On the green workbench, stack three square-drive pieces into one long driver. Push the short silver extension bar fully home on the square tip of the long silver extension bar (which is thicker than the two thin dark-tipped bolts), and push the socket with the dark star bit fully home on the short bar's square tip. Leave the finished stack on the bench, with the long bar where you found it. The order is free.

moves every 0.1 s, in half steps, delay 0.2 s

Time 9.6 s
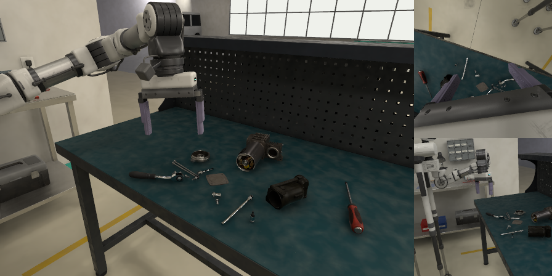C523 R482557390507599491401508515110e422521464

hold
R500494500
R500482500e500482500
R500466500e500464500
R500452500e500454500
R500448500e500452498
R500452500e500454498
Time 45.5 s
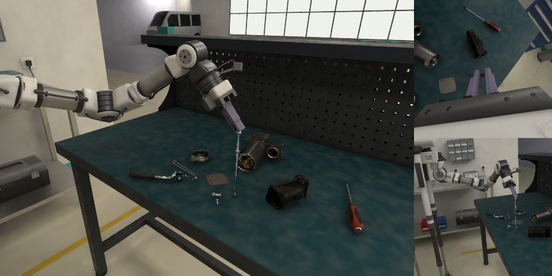C523 R524565416555581478524460412012e419563464

R500500500516500504500
R500500498516500504500
R500500500516500502500
R500502500516498502500
R500502500514500502500
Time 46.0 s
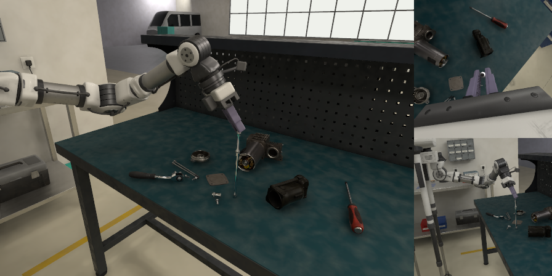C523 R524565416552585491525475406012e423557463

R500502498514500504500
R500502500514500504500
R502502500514500502500
R500504500514500502500
R500504500514500504500
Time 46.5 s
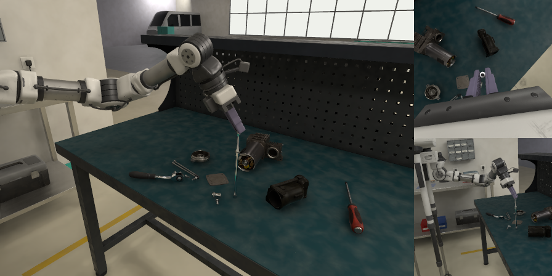C523 R524565416550586503526489404012e426552462

R500506500514500504500
R500506500512500504500
R500506500508500502500
hold
hold
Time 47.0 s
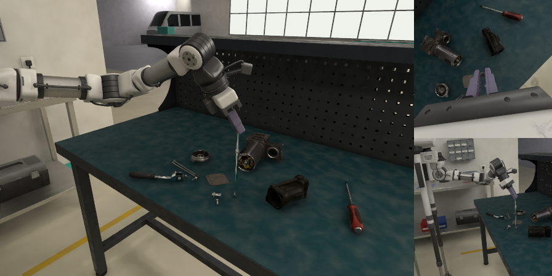C523 R523565416548586514526501403012e428548460

hold
R500504502498500500500
R500502502496500500500
R500500502
R500498502
R500498502
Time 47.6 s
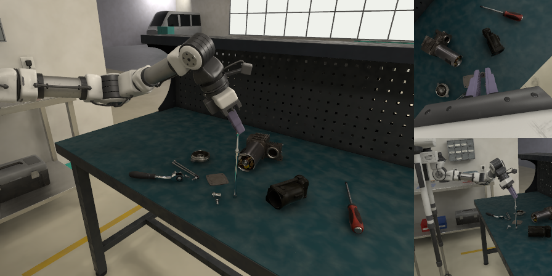C523 R523565416549586513526500403012e428548460

R500496502
R500494502
R500494500
R500492500
R502490500498502500500
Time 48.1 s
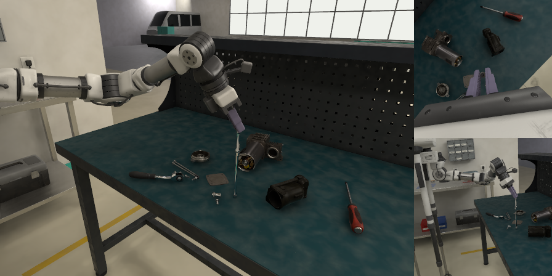C523 R523564417549586513526500403012e428548460

R502486504494506498500
R502484508488512494500e484518514
R502492514478522490500
R504500518472530488500
R504504522470530484500
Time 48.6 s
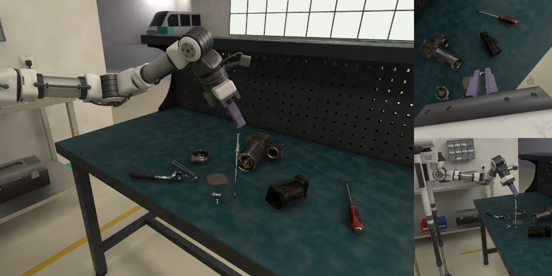C523 R524561418552586504519493402012e426549462

R502504522470530484500
R502504522472532484500
R502504522472530486500
R500504516476526488500
R500502514480520490500
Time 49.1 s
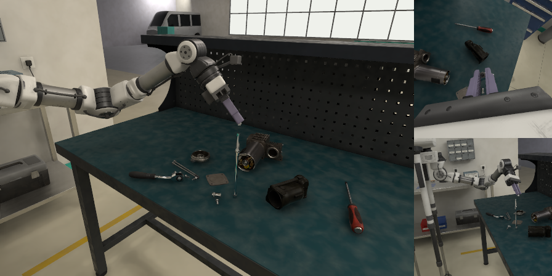C523 R525562424558574466488467407012e416562468

R500500510486514494500
R500500506492510496500
R500502502496506498500
hold
hold
